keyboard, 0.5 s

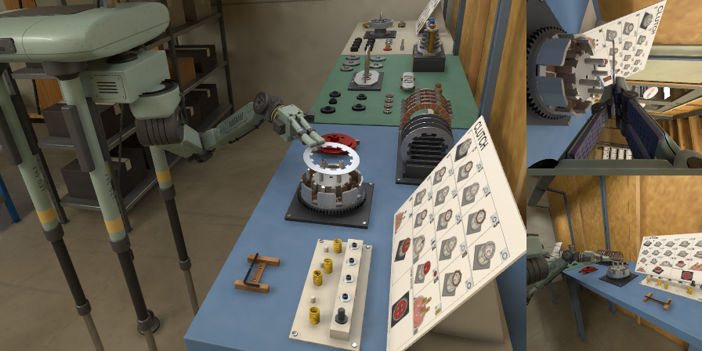R 94 463 982, 46 14 -87, 7 -99 -12, 2. Base. Camera 605, -4 49 87, 100 8 0

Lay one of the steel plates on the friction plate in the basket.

> f33 s1 x2
